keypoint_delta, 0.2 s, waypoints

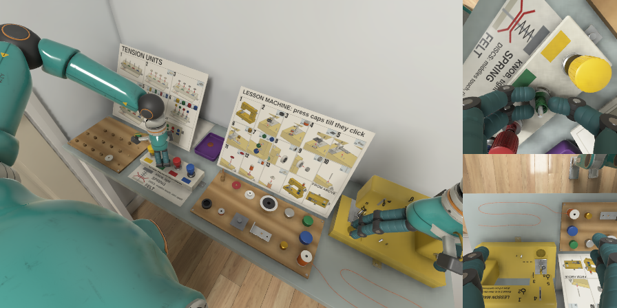R 339 411 142, 0 100 0, -90 0 44, 126, tips 0 -75 146, 12 74 147, -12 74 147. L -203 624 502, 0 100 -1, -18 1 98, 14, tips 0 18 130, 12 -13 130, -12 -14 130. Base. Camera 656, 4 75 66, 100 -6 0

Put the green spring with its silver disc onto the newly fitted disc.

L500499500501501496499501504t500499500i500501499m500501500
